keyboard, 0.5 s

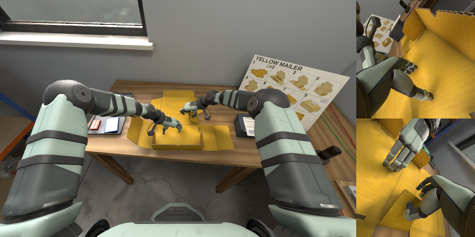R 57 588 485, -6 99 9, -96 -8 27, 26, tips 13 12 91, 13 65 91, 5 37 62, -8 34 55. L -34 609 392, 1 100 3, -99 2 -15, 72, tips 13 5 104, 17 -79 106, 3 -80 105, -11 -81 102. Base. Head 0 52. Camera 622, 0 78 62, 100 0 0

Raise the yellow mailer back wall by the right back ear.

R> d42 r20 w12 i5 q7 l4 x10 thumb 1 4 0 index 1 -7 0 L> x15
